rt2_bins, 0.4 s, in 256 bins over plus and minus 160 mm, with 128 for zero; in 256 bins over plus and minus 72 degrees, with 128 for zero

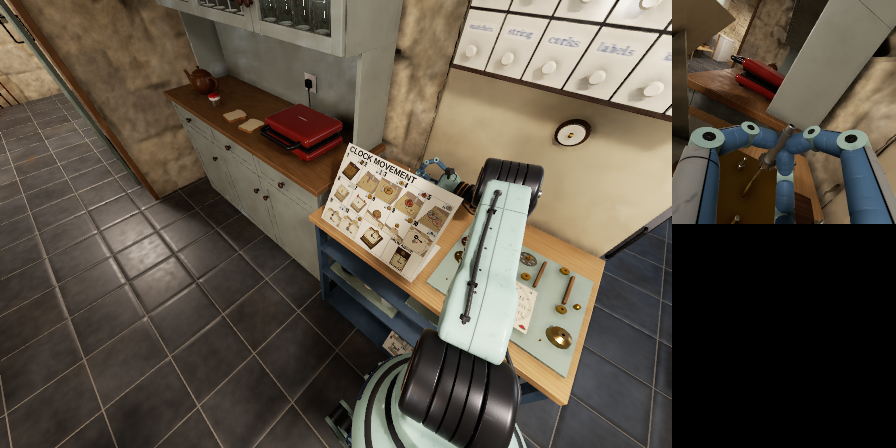R 419 -561 974, 99 10 4, 10 -99 1, 7, tips 0 -16 132, 7 6 131, -7 6 130. Base. Camera 32 160 1529, 51 -42 -75, -64 -77 0

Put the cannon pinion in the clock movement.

0 138 127 117 127 128 127 255 128 128 128 128 128 128 128 128 128 128 128 128
